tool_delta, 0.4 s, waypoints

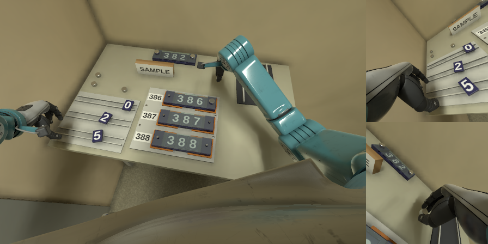R 139 489 465, 1 100 2, 17 -2 98, 15, tips 15 32 124, 21 62 125, 4 63 126. L -381 459 231, 0 100 0, 26 0 -97, 32, tips 15 -14 124, 15 -79 125, 7 -43 74. Base. Camera 556, 0 88 47, 100 0 0

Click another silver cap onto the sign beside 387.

R510379484501500500485t500507498i500497499m500496499 L500500500500500500501t500500500i500500500m500500500 B500500500
